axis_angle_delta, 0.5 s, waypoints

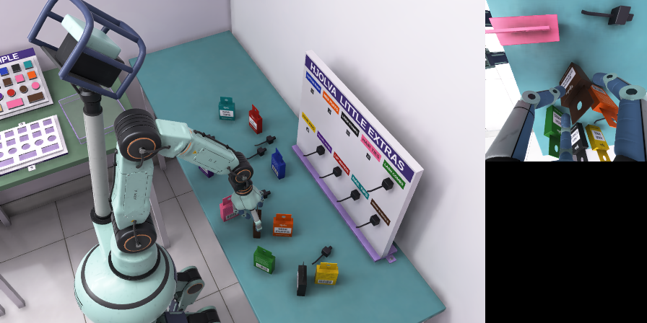R 331 -45 911, 12 -8 -99, 86 -49 14, 63, tips 0 -10 146, 47 27 147, -48 27 146. Base. Camera -35 -839 2231, 26 59 -76, 91 -42 -2

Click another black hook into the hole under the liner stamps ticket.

position: 0.2 1.5 5.2; rotation: -0.08 -0.16 0.98 3.4; gripper: 6.3; thumb: 0.0 0.0 0.0; index: 0.0 0.0 0.0; middle: 0.0 0.0 0.0
base: 0.0 0.0 0.0
